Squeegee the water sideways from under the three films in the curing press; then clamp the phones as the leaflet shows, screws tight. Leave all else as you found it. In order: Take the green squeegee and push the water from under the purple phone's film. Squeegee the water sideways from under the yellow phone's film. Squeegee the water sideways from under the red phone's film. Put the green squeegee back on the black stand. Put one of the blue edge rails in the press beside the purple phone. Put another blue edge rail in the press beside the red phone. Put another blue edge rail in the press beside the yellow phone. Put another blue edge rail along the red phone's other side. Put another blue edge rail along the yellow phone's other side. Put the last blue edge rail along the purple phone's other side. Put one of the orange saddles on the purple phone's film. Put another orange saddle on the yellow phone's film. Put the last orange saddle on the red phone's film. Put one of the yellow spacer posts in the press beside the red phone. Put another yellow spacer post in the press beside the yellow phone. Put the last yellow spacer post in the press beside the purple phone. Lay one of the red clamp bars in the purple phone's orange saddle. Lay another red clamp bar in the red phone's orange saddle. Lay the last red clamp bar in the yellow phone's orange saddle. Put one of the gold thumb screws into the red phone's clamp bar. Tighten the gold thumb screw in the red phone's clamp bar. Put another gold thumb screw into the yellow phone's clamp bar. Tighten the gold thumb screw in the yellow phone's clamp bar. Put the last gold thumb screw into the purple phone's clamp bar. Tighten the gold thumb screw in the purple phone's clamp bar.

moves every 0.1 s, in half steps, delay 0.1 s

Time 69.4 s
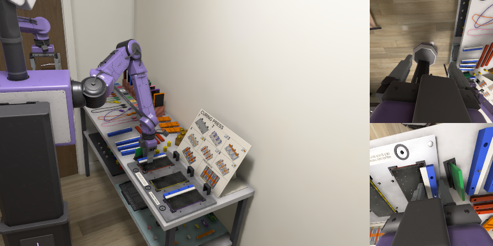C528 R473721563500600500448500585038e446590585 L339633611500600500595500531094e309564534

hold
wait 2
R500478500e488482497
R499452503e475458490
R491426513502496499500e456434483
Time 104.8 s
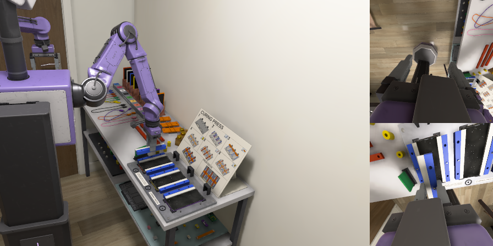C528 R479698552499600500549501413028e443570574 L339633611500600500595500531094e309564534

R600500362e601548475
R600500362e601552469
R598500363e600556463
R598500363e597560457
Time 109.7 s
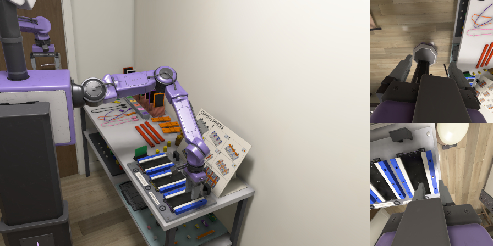C528 R525706487500600500550501413036e489606551 L341632614500600501595500530094e308564541

B554501510
B559502509
B557502507
B550502506
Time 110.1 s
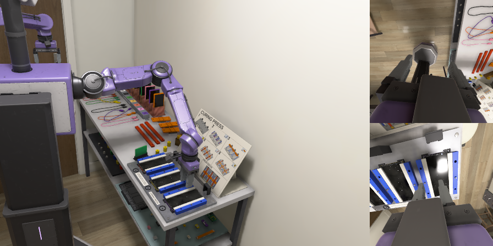C528 R518706512500600500551500414036e481606575 L332633637500600500595500531094e301564562

B538502502
B523502502
hold
hold
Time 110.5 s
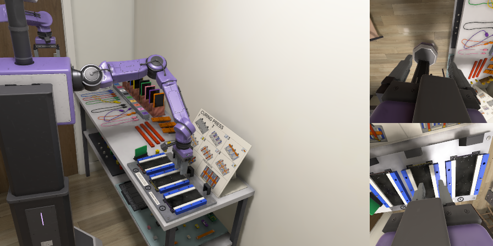C528 R513706527500600499551499414036e477606587 L327634651500600500595500532094e297564572

R501500493502500499500
hold
hold
hold
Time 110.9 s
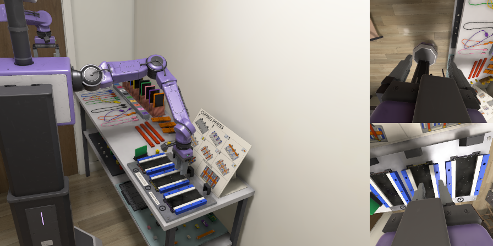C528 R514706525500600500551500414036e477606586 L327633649500600500595500532094e297564572

hold
hold
hold
hold
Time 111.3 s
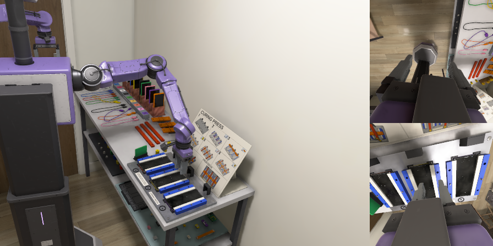C528 R514706525500600500551500414036e477606586 L327633649500600500595500531094e297564572

hold
R497500526500500500522 B500500500
R494500552
R491500591500504500500
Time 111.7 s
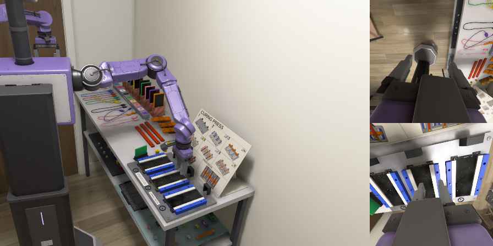C528 R514706527500600500551500414058e476605587 L327633649500600500595500531094e297564572

R486498622500508500500
R483498648500510500500
R481498663500510500500
R482498669500510500500
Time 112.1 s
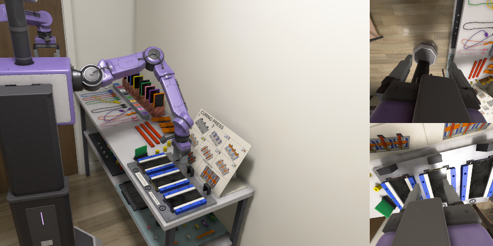C528 R512706545500600500548500412058e470595595 L327633649500600500595500531094e297564572

R482498669500510500500
R482500669501510502500
R482500669501510502500
R482500669500510500500
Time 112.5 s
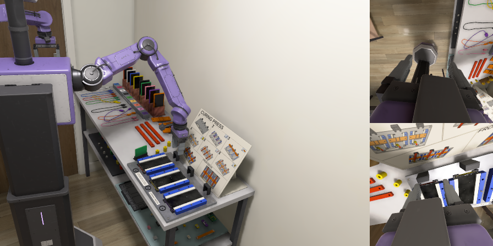C528 R509706572500600500543500410058e461588604 L327633649500600500595500531094e297564572

R480500670500510500500e439496557
R480500670500510500500e439506557
R480500670503510501500e440514556
R480500670503510501500
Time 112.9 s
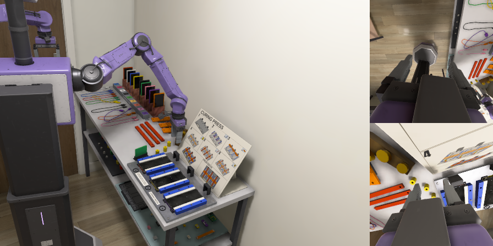C528 R507706598500600499538499407058e451588613 L327633649500600500595500531094e297564572

R482500669502510499500
R480502670500510500500
R480508665500510500500
R482524651501508502500e472560534
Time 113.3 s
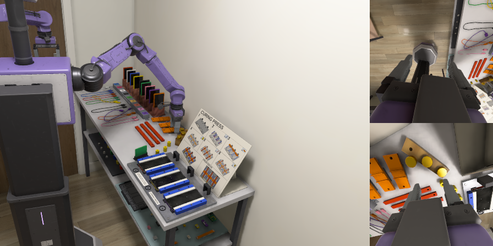C528 R504706625500600499533499406058e443593620 L327633649500600500595500531094e297564572

R484540628501508502500
R489554588
R495558549502504499500
R499544521
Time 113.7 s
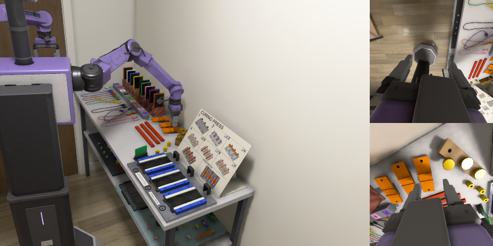C528 R502712645500600499529499404058e442604624 L327633649500600500595500531094e297564572

R501524506
hold
hold
hold
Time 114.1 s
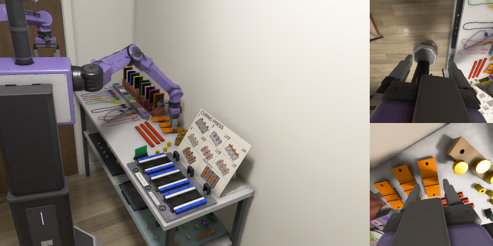C528 R502717646500600500529500404058e443606624 L327633649500600500595500531094e297564572

hold
R501518502
R501534502
R501548502
